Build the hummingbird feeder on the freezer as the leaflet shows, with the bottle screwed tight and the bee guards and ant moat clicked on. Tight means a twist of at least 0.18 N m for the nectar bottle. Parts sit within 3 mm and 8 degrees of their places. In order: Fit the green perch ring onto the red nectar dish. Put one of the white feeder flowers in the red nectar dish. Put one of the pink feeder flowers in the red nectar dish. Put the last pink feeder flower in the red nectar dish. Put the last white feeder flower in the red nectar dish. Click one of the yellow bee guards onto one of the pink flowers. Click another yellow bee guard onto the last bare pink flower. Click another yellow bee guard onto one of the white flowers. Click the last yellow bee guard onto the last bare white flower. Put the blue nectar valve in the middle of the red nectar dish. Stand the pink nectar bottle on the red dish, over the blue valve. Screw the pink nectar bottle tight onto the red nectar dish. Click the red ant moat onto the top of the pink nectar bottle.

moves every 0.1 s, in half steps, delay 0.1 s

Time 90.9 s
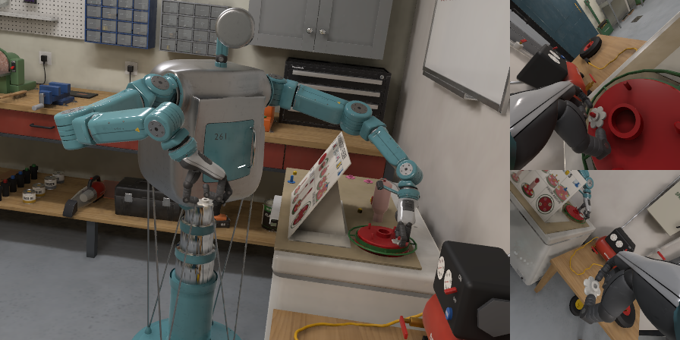C517 R484612535500600500599500511019t517522606i517569608m507543568e401581565 L627660617500600500510500600030t516484607i516421607m506457570e595582694

L500490502i500501500
L502472504500498500500i500502500m500500501
L514458520500492500500m500500501
L526454548500486502500
L539460574500480502500
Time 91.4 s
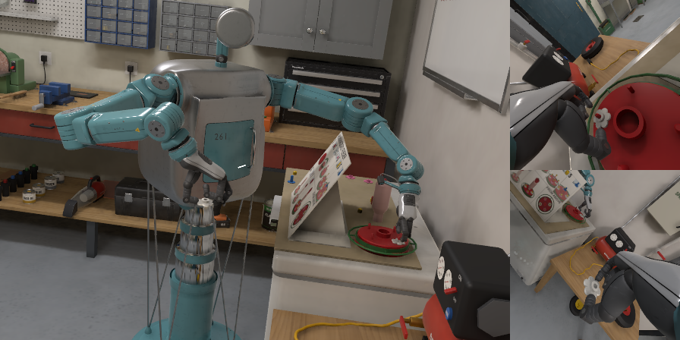C517 R484612535500600500599500511019t517522606i517569608m507543568e401581565 L628654618501600501507499600031t515484607i516421607m506457574e597578697

L543470588502476502500e509464578
L543478596502474502500e505468578
L541484598502474504500e499478578
L537488602502474504500e495480576
L533492604502472504500e491484576
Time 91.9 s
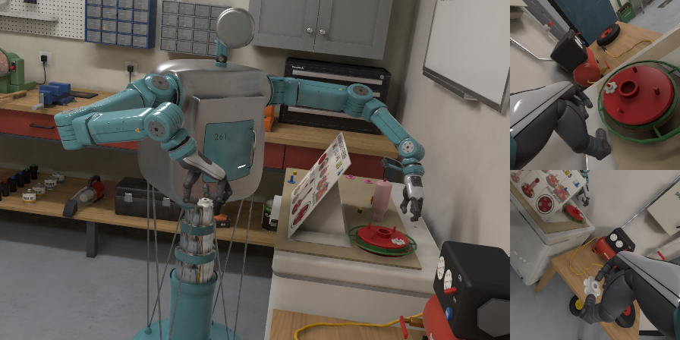C517 R484612535500600500599500511019t517522606i517569608m507543568e401581565 L639647642498600501485499599030t515485607i516421607m506456574e599570717

L529492602502472504500e487494576
L525496604502472504500e481500578
L521496604502470504500e477504578
L517496606502470504500e471506578
L513498606502470502500e467508576
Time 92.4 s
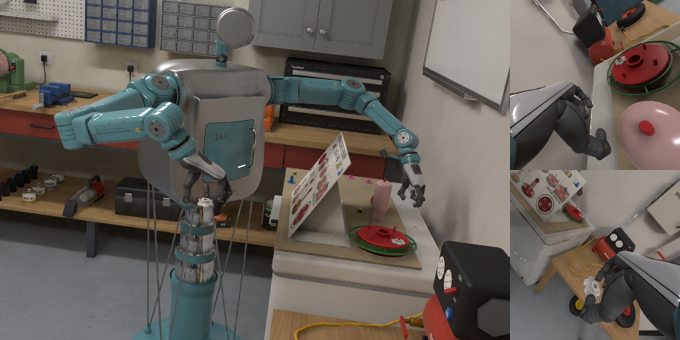C517 R484612535500600500599500511019t517522606i517569608m507543568e401581565 L646645669494600502460496592030t515485607i516421607m506456574e595568738

L511500606502470502500
L507500606502470502500
L503500606500470502500
L499502606500470500500
L497504606500470500500
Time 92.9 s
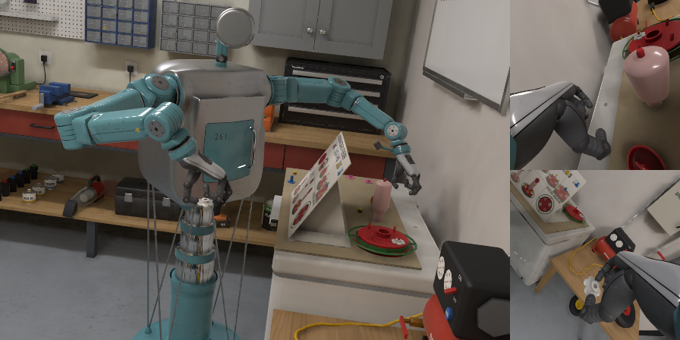C517 R484612535500600500599500511019t517522606i517569608m507543568e401581565 L648645698492600500436495577030t515485607i516421607m506456574e584571758

L497504606500468500500
L493506606502468498500
L491506606502470498500e442512546
L489506604500470498500
L489508604500468496500
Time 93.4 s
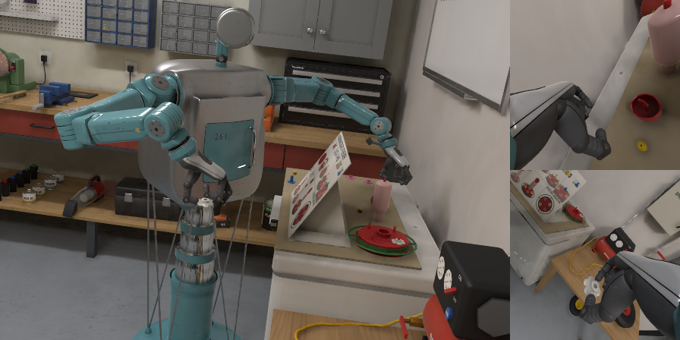C517 R484612535500600500599500511019t517522606i517569608m507543568e401581565 L647646727494600499417495555030t515485607i516421607m506456574e570574772

L487508604502468496500
L487508602504468496500
L487510602504468498500e460504522
L489514600502466498500e462508518
L489516600502466496500
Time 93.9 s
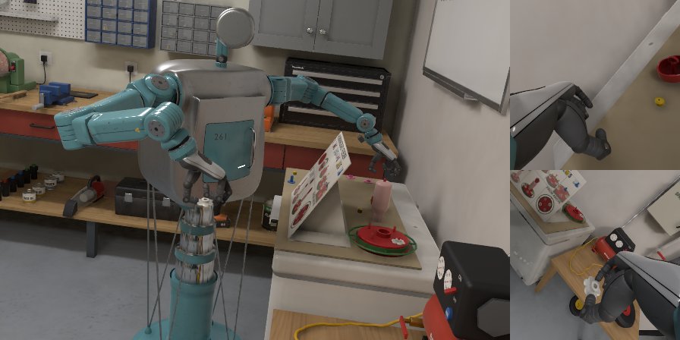C517 R484612535500600500599500511019t517522606i517569608m507543568e401581565 L643648754497600499404498528030t515485607i516421607m506456574e557574780

L489520598502466496500
L489522596502466498500
L491528590502468500500
L495536580502468500500
L498538560502474498500
